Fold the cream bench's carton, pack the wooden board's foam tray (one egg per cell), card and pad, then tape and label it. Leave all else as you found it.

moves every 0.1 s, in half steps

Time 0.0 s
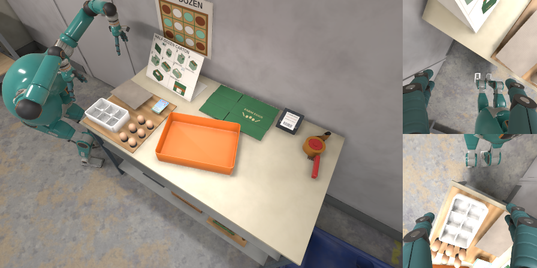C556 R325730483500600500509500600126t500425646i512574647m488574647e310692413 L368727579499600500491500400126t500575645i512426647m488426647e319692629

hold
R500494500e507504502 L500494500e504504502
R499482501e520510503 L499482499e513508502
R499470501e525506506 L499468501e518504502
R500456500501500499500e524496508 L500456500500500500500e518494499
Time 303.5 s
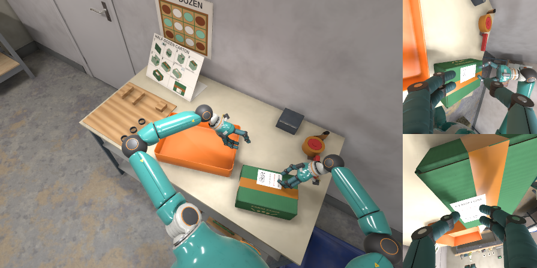C556 R594746354445583511459485410039t500471646i512527647m488527647e635696273 L542719384572567481565426483050t500534645i512466647m488467647e435686360

R583468479503500500500m500506500e520490472
R590474478503500500500e519492471
R590476478503500500500
R587476478503500500500
R573480481501500499500
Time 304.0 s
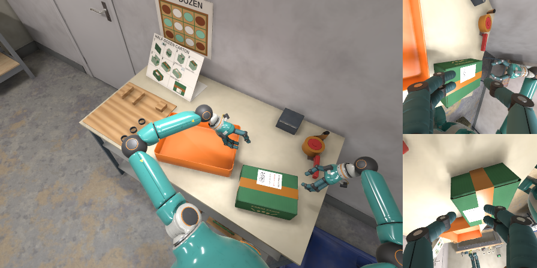C556 R618738348444582514459487410050t500466646i512533647m488532647e640694266 L542719384572567481565426483050t500534645i512466647m488467647e435686360

R556484486501500499500
R531492492
hold
hold
hold
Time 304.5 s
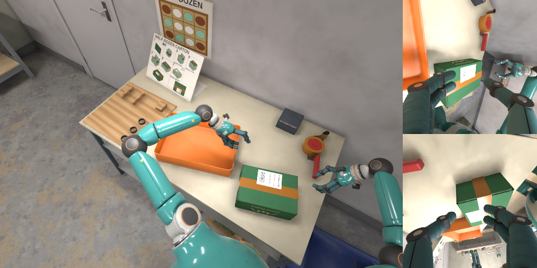C556 R625735346445582515459488410050t500466646i512533647m488532647e640694265 L542720384572567481565426483050t500534645i512466647m488467647e435686360

hold
hold
hold
hold
hold
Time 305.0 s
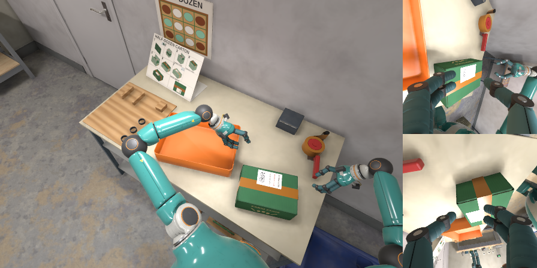C556 R625735346445582514459488410050t500466646i512533647m488532647e640694265 L542720384572567481565426483050t500534645i512466647m488467647e435686360

done
